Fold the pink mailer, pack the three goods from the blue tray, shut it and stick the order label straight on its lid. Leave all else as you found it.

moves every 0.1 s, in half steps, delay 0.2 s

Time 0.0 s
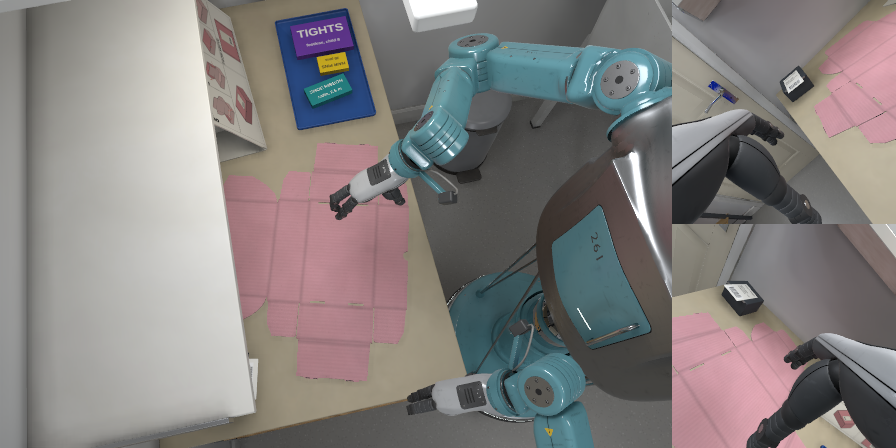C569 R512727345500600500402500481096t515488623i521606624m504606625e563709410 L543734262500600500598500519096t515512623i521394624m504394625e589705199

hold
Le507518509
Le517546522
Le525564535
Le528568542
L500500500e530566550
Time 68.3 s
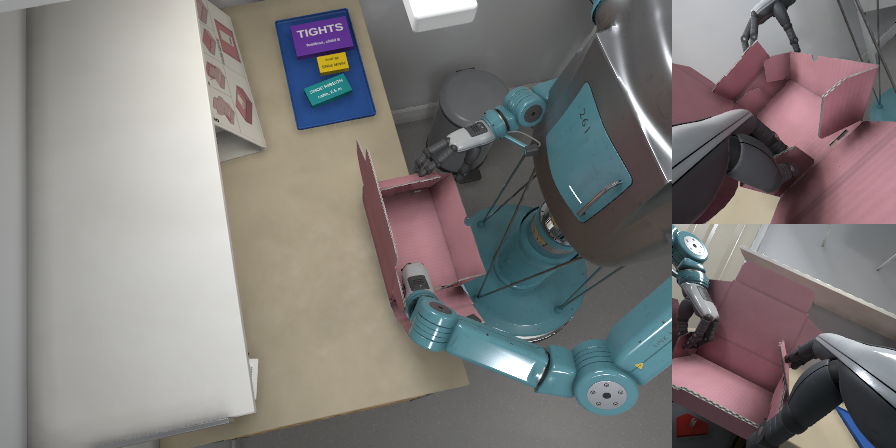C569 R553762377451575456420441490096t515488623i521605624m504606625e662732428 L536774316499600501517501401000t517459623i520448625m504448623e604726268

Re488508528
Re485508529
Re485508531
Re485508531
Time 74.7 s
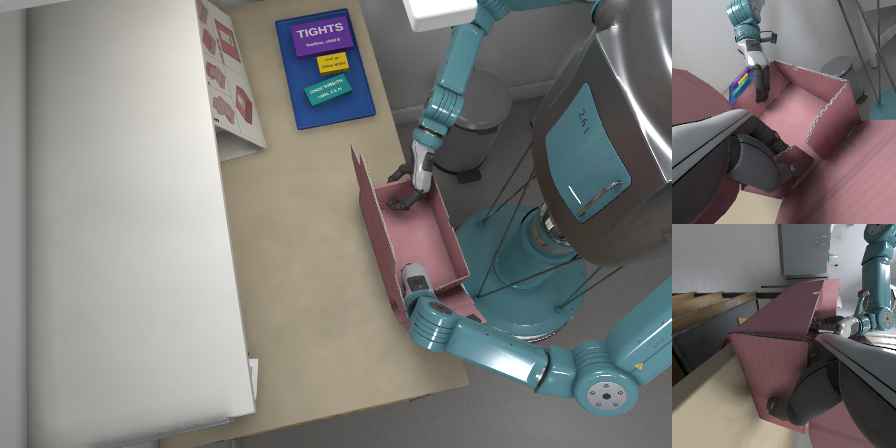C569 R527774372431571484522499403021t514531623i521565624m504569624e581725468 L536774316499600500517500402000t518460623i521447625m504449623e604725268

R497498510500500500500t503513496i499491497m500496499
R498496508t503512496i499490497m500496499
Rt503512496i500489497m500496500
Rt502505499i500493499m500499501
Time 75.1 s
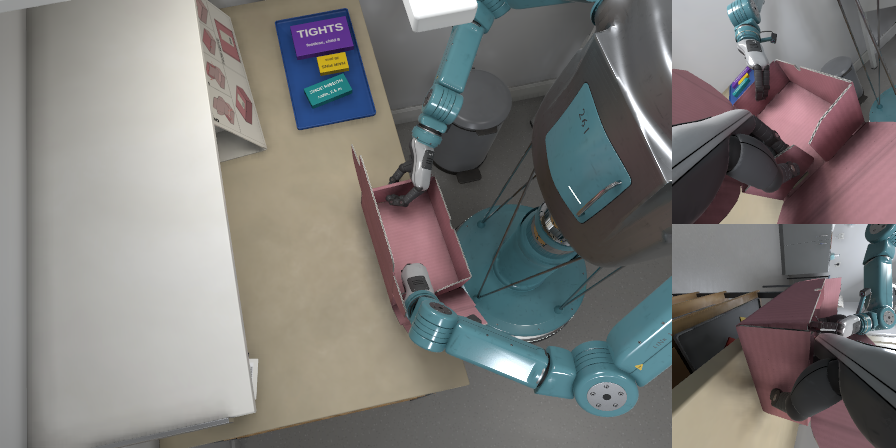C569 R527774374431571484522500402007t516540621i520559623m504564623e581724469 L536774316499600500517500402000t518460623i521447625m504449623e604725268

Rt502503500
Rt502507498i500492497m500499500
Rt501504499i500495498m500501500
R499498502t501506498i500493498m500499500
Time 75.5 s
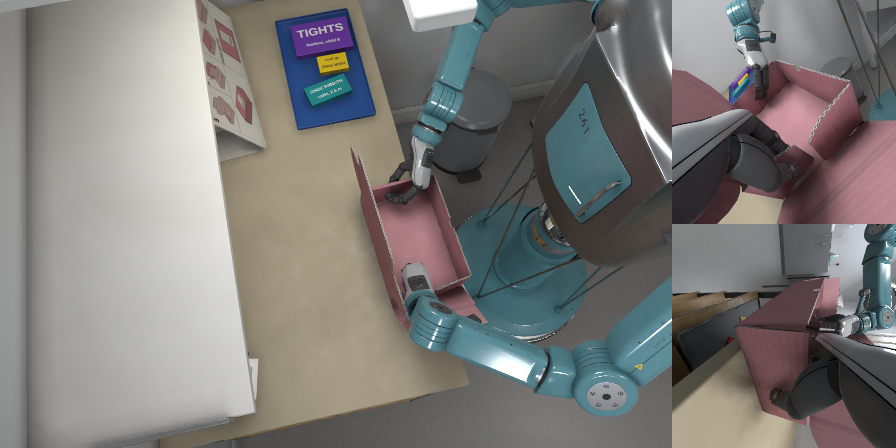C569 R527774375431571484522500402006t516539622i521559624m504562623e581723470 L536774316499600500517500401000t518460623i521447625m504449623e604725268

R499496502
R500494500
Rm500499500
Rm500499500
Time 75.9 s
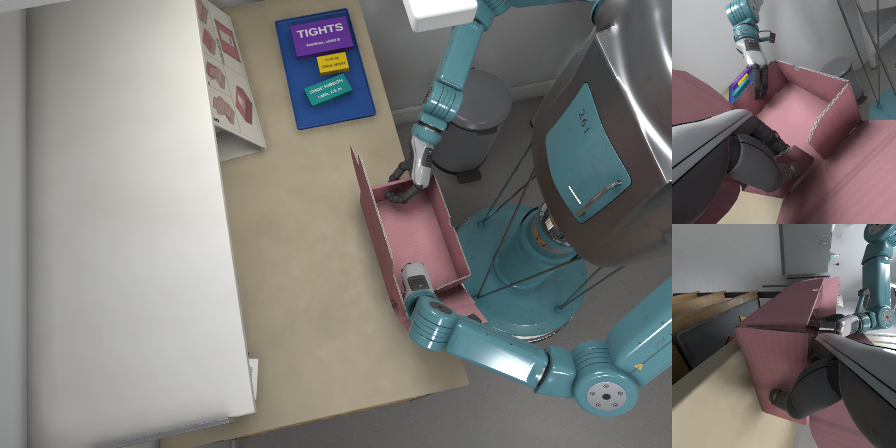C569 R527773375431571484522500402006t516539622i521559624m504561623e581723470 L536774316499600500517500401000t518460623i522447625m504449623e604725268

Rt501507498
Rt501509498i499491497m500498500
Rt502514495i499488495m500496499
R498496499t502515494
R498494499t502516494i499487495m500495498
R500496500
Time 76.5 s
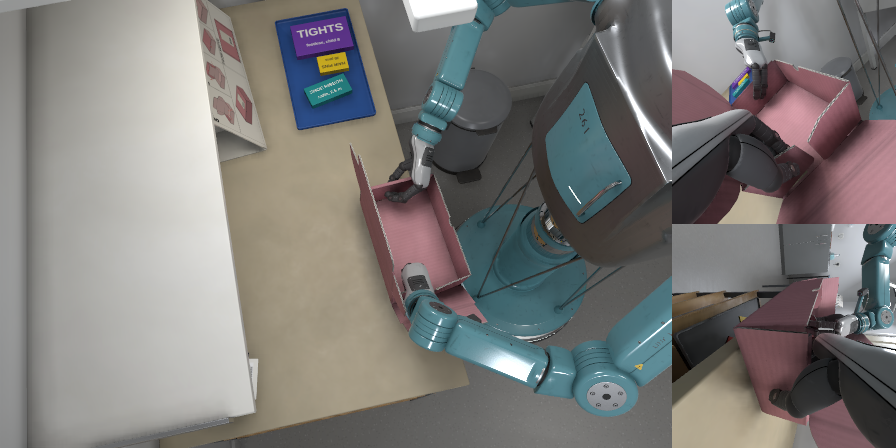C569 R527773375431571484522500402005t516539623i521558624m504560624e581723470 L536774316499600500517500401000t518460623i522447625m504449623e604725268

hold
Ri499486495
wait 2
R500514500t502512496i500489496m500496499
R500532500t502510497i501491496m500497499
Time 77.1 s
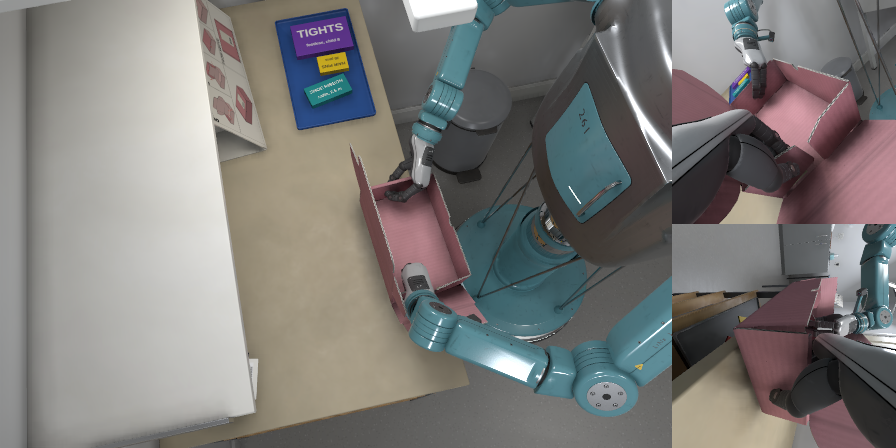C569 R527772375431571484522500402004t515539623i520558624m504559624e580723470 L536774316499600500517501401000t518460623i522447625m504449623e604725268

R500536500t502509497i501492497m500498499
R501534502t502511496
R501528502t504512496i499492497
Rt504514495i499491497m500498499
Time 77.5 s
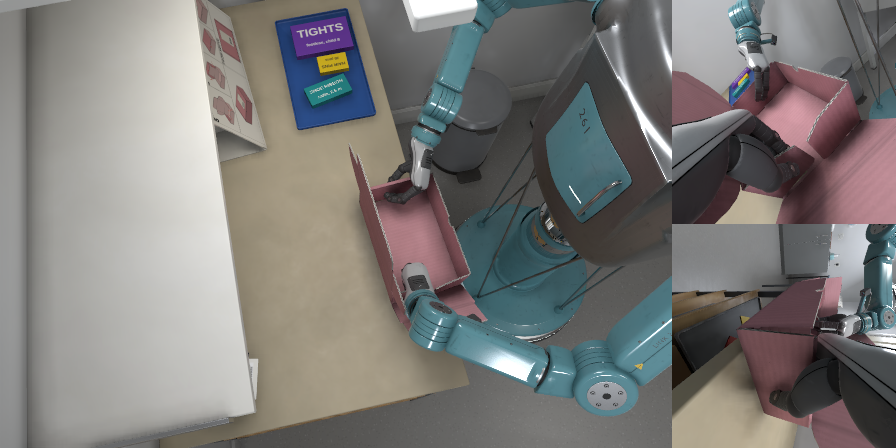C569 R526775375431570484522499402005t514538623i521556624m504558623e581724469 L536774316499600500517500401000t518460623i522447625m504449623e604725268

Ri499492497
Rt505513496
R501516502502500501500t506513496
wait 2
R499520502t506511497i500494498m501499500
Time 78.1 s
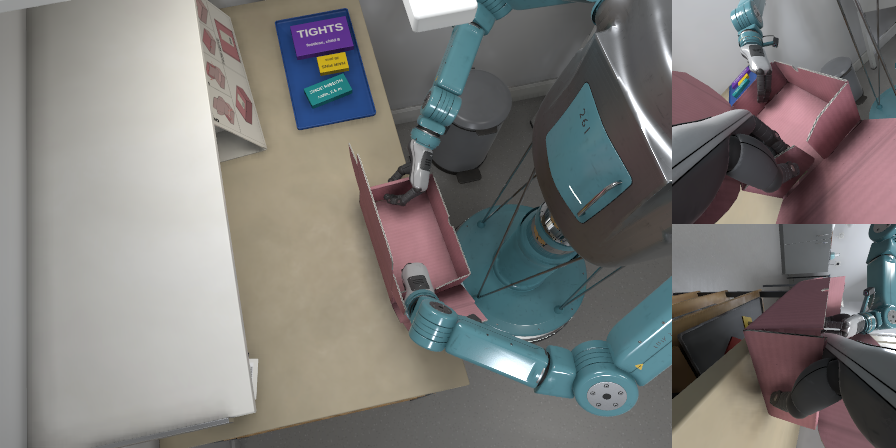C569 R526777375431571484522499402005t513537623i520556624m504558623e581725469 L536774316499600500517500401000t518460623i522447625m504449623e604725268

R499524502t505509498i500496499m501500500
R501526502t502508497i501498499m500501501
R501526504t502508498i501498500
R501526504t502507498i500499500m500502501
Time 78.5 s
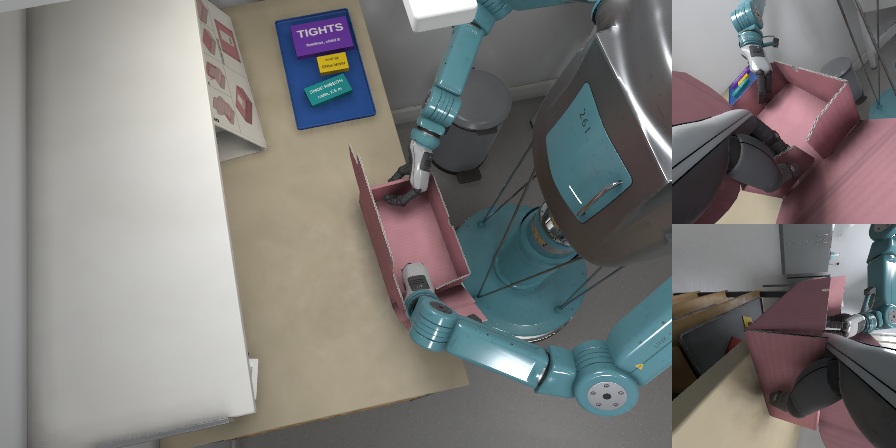C569 R526777374431571484522499402006t514536624i520556624m505558623e581725468 L536774316499600500517500401000t518460623i522447625m504449623e604725268

R501528504t503506499i500499500
hold
R499526504t503506499
Ri500499500
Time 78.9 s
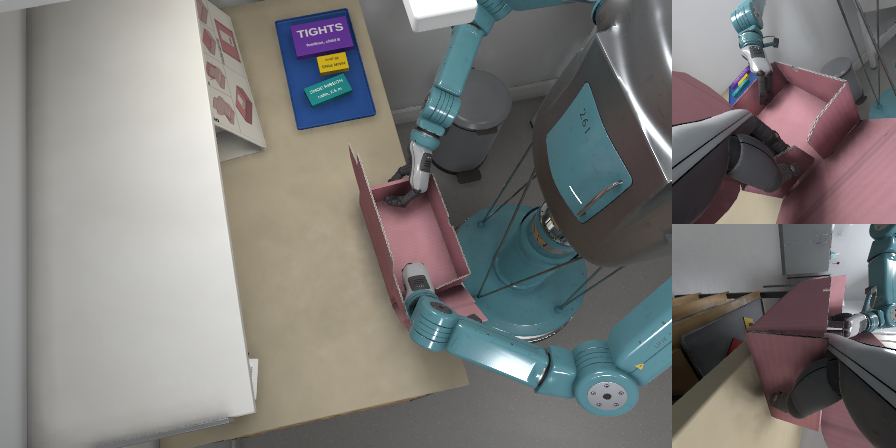C569 R527778374432572485521499402008t513535624i521556624m504560624e581725468 L536774316499600500517500401000t518460623i522447625m504449623e604725268

Rt503506498i499500500
hold
Ri500500499
R499520504t503505499i501500500
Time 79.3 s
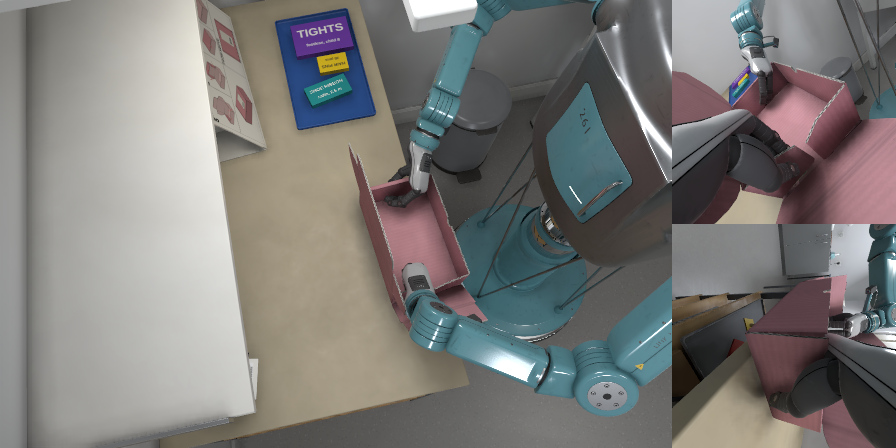C569 R527778374433573485521499402008t513535624i520557624m505560624e580724468 L536774316499600500517500401000t518460623i522447625m504449623e604725268

R499512504i501501500
R499502504t502504500m500501501
R499494504t502503499 Li498522489m500504498
R499488502
